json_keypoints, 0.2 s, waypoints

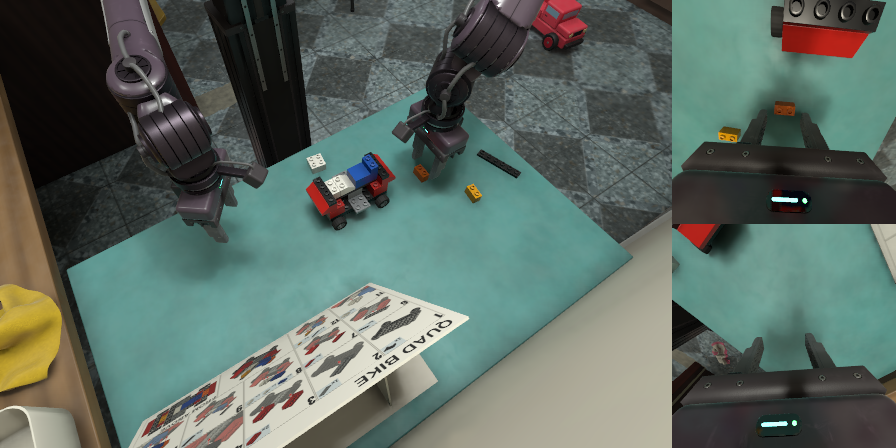R 283 -263 97, 0 0 -100, 79 -62 0, 60. L 354 129 43, 0 0 -100, -100 5 0, 47. Base. Camera 651 -261 644, -41 24 -88, 54 84 -2
{"right": {"points": [283.3, -262.9, 216.7, 251.8, -238.0, 96.8, 314.7, -287.2, 96.6]}, "left": {"points": [353.5, 128.9, 163.2, 319.9, 130.5, 43.1, 387.3, 127.1, 43.2]}, "base": [0.0, 0.0, 0.000]}

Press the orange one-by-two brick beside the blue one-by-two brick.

{"right": {"points": [283.0, -263.2, 216.6, 251.6, -238.3, 96.7, 314.5, -287.3, 96.6]}, "left": {"points": [353.4, 127.6, 148.2, 319.9, 130.5, 28.1, 387.3, 127.1, 28.2]}, "base": [0.2, -0.1, 0.000]}
